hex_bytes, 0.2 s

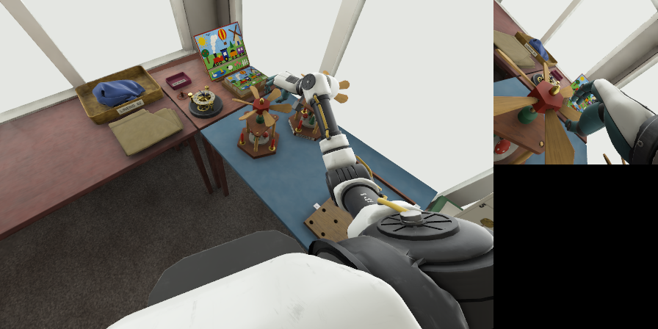R 106 484 656, -29 86 43, -70 -49 52, 41, tips 15 19 125, 23 74 125, 7 75 125, -10 41 65, -21 40 57. Base. Camera 732, 0 84 55, 100 0 0

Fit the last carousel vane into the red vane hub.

7FD7FF6F680080080093380080080080080080080080080080080180C7F680180E800800800
